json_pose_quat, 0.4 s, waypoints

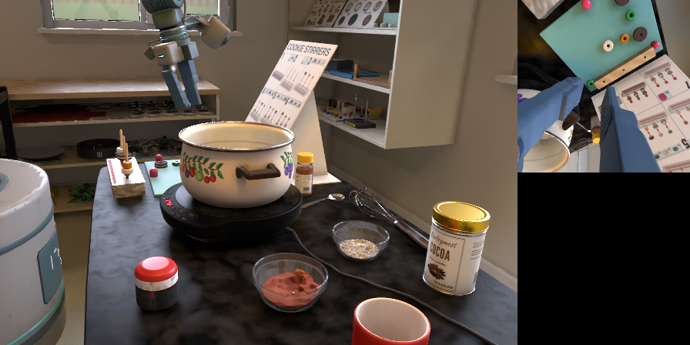R 462 370 213, 26 0 -97, 72 67 19, 29. Base. Camera 284 -710 397, 29 90 -32, 95 -30 2
{"arm": {"position": [0.462, 0.370, 0.213], "rotation": [0.118, 0.403, 0.906, 0.055], "gripper": 0.029}, "base": [0.000, 0.000, 0.000]}

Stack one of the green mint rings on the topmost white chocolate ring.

{"arm": {"position": [0.507, 0.339, 0.207], "rotation": [0.150, 0.591, 0.792, 0.021]}}
